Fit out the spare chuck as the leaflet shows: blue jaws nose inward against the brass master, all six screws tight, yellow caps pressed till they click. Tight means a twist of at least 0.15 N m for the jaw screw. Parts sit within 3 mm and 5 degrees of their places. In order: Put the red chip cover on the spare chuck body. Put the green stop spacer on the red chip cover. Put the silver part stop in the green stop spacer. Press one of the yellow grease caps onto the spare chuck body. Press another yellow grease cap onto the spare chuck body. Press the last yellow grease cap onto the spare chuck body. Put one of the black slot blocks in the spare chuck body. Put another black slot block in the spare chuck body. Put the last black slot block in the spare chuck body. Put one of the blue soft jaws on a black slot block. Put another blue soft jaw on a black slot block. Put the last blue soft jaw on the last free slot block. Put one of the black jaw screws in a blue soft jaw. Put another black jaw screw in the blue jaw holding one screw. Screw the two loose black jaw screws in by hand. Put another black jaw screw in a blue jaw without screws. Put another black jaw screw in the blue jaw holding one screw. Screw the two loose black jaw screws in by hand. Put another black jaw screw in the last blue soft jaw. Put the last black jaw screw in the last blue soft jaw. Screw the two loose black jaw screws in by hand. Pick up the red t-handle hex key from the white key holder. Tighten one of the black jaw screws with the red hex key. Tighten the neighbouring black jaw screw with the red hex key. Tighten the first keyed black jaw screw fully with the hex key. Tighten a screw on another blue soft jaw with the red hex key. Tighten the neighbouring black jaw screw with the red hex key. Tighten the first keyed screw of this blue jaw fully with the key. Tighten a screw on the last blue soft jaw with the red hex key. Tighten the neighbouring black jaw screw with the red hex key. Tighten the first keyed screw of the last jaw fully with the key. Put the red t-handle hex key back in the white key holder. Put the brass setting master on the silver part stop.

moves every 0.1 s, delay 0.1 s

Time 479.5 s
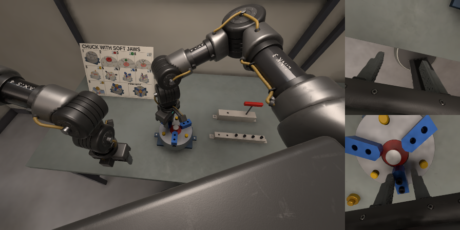C556 R491645340500600500442500419032e543548352 L447638292500600500600500491069e395542306 E483556

R475500511
R487499497
R503499489
R513499485
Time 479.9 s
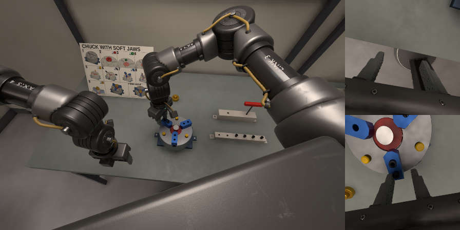C556 R486645341501600501442501419033e539548350 L447638292500600500600500491069e395542305 E483556

R518499482
R517499484
R514500492
R507500503e508497501
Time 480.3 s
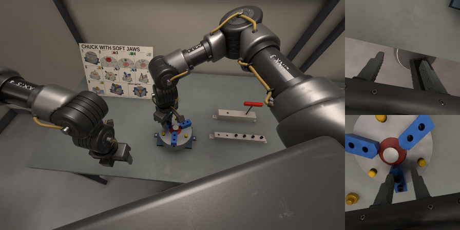C556 R492645337500600501442500419032e544549351 L447638292500600500600500491069e395542305 E483556

R490500514e493496499
R474499520
R475500511
R488500497
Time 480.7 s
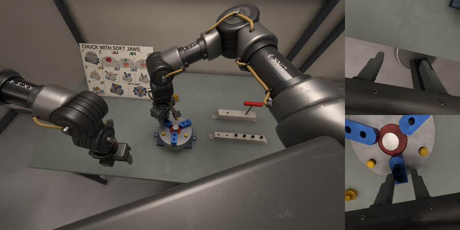C556 R485645343500600500442500419032e538548350 L447638292500600500600500491069e395542305 E483556

R504500489
R514499485
R518499482
R517499484
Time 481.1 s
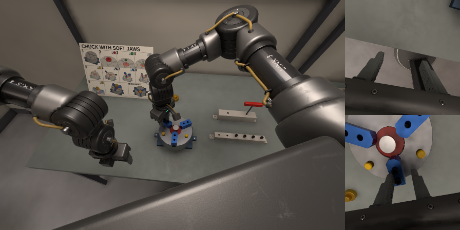C556 R489645338500600501442501419033e541548350 L447638292500600500600500491069e394542305 E483556

R513500493
R510500501
R507500504
hold
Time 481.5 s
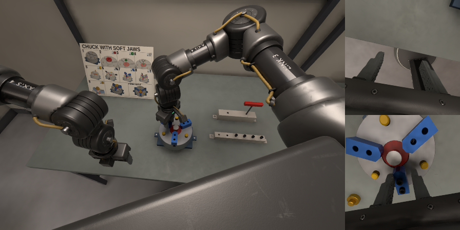C556 R494645338500600500442500419032e546549352 L447638292500600500600500491069e395542306 E483556

hold
hold
R482499509
R468498517
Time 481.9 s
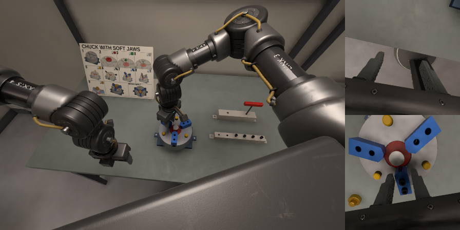C556 R491645340500600500442500419032e544549351 L447638292500600500600500491069e395542306 E483556

R472499510
R487500497e488497498
R503500489
R513499484
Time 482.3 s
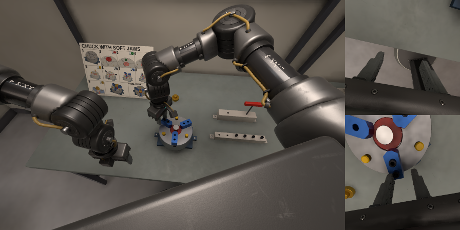C556 R485644341501600501442501419033e538547350 L447637292500600500600500491069e395541305 E483556

R517499481
R516500482
R514500491
R508500501
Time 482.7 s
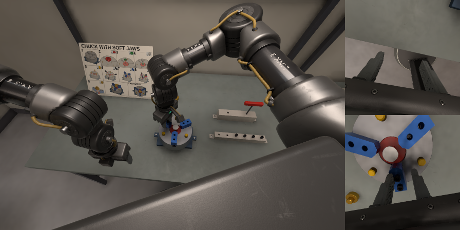C556 R492644337500600501442501419032e543547351 L447637292500600500600500491069e395541305 E483556

R490500513
R474500519
R475500511
R487500497
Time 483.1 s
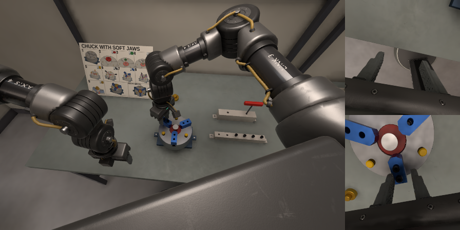C556 R485644342500600500442500419032e538548350 L447637292500600500600500491069e395541305 E483556

R503500489
R513499484500500501500
R517499481e512497502
R517499482
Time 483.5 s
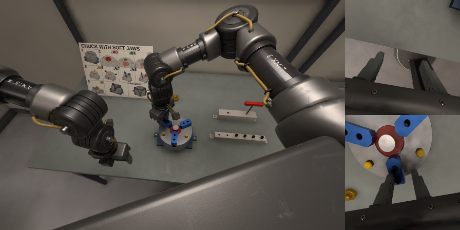C556 R488644338500600501442501419033e540547350 L447637292500600500600500491069e394541305 E483556

R514499491
R508500501
R490500513
R474500520
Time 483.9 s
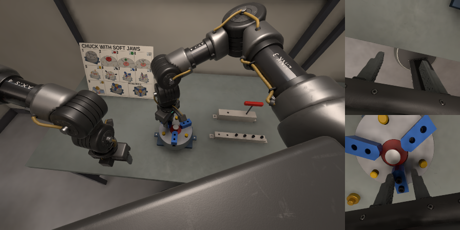C556 R490644340500600501442500419032e543547351 L447637292500600500600500491069e395541306 E483556

R475500511
R487500497
R503499488
R512499484
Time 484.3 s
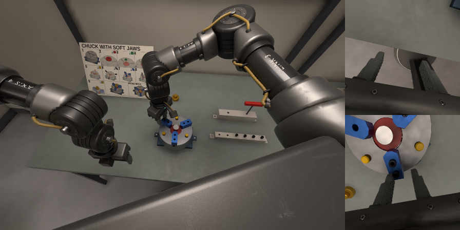C556 R485644341501600501442501419034e538548350 L447637292500600500600500491069e395541305 E483556

R517499481
R517499482
R513500491
R507500501
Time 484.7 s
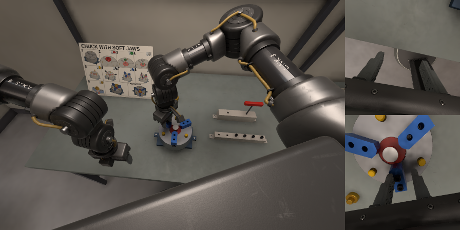C556 R492644337500600501442501419033e543548351 L447637292500600500600500491069e395541305 E483556

R490500513
R474500520e478496496
R476500511e479498496
R487499497e489500498
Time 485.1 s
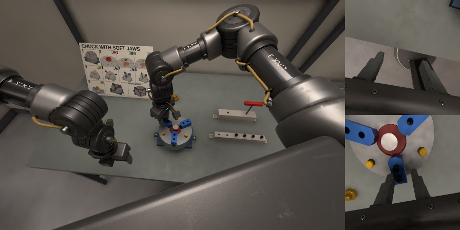C556 R485644342500600500442500419032e538547350 L447637292500600500600500491069e395541305 E483556

R503500488e502501501
R512499484
R517499481
R517499482
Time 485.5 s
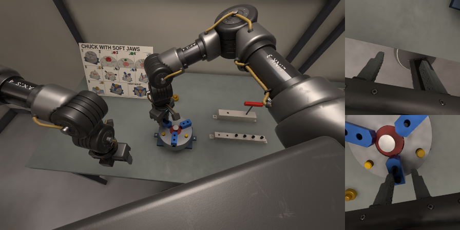C556 R488645338500600501442501419033e540548350 L447638292500600500600500491069e394541305 E483556

R514500491
R507500501
R490500513
R474499520
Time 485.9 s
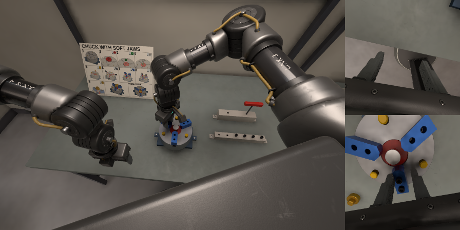C556 R490645340500600501442500419032e543548351 L447637292500600500600500491069e395541306 E483556

R475500511
R488500496
R503500488
R513499484
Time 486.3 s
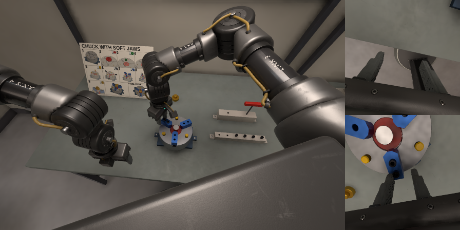C556 R485645341500600501442501419034e539549350 L447638292500600500600500491069e395541305 E483556

R517499481e512497502
R517499482
R514500490
R507500501
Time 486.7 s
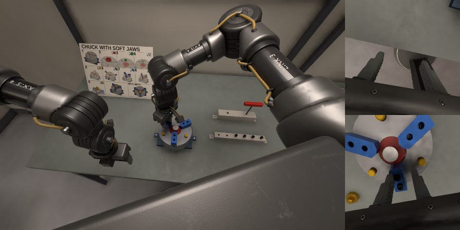C556 R492645337500600501442501419033e543548351 L447638292500600500600500491069e395542305 E483556

R490500513
R475499519
R476500510
R487500497
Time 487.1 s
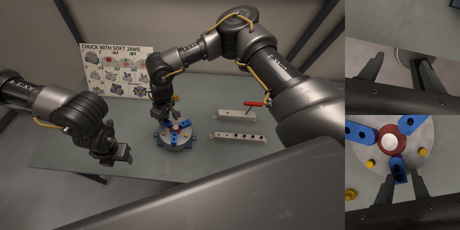C556 R485645342500600500442500419032e538549350 L447638292500600500600500491069e395542305 E483556

R503500489
R512499484
R517499481
R517499482
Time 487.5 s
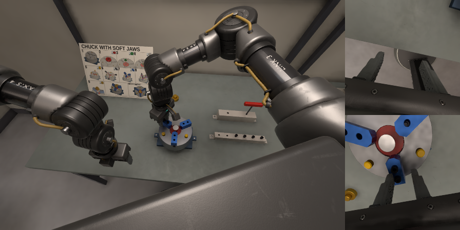C556 R488645338500600502442501419033e541549350 L447638292500600500600500491069e394542305 E483556

R514500490
R508500500
R491500512
R475500519e480497497
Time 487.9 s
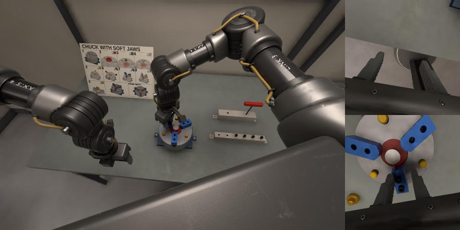C556 R490645340500600501442501419032e543549352 L447638292500600500600500491069e395542306 E483556

R475500511
R487500497
R503499489
R512499484
